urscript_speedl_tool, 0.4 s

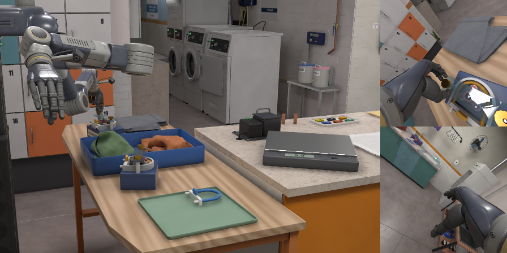R -316 274 1109, 11 94 -32, 41 -34 -84, 96, tips 15 -12 123, 21 106 124, 4 106 125, -13 107 122, -28 104 102. L -460 562 2416, 0 100 -1, 0 -1 -100, 31, tips 15 -23 124, 24 -70 125, 6 -70 125, -10 -39 64, -22 -39 59. Base. Camera 699, 0 26 97, 100 -1 0

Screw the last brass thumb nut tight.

speedl(in_tool([0.000, 0.001, 0.001, 0.00, 0.00, 0.00]), a=5) # right
rq_move(0) # right
set_thumb([0.000, 0.000, 0.000]) # right
set_index([0.000, 0.000, 0.000]) # right
set_middle([0.000, 0.000, 0.000]) # right
set_ring([0.000, 0.000, 0.000]) # right
set_little([0.000, 0.000, 0.000]) # right
speedl(in_tool([-0.001, 0.000, 0.000, 0.01, 0.01, -1.61]), a=5) # left
rq_move(170) # left
set_thumb([0.000, 0.000, 0.000]) # left
set_index([0.000, 0.000, 0.000]) # left
set_middle([0.000, 0.000, 0.000]) # left
set_ring([0.000, 0.000, 0.000]) # left
set_little([-0.001, 0.000, 0.003]) # left
set_base([0.000, 0.000, 0.000])
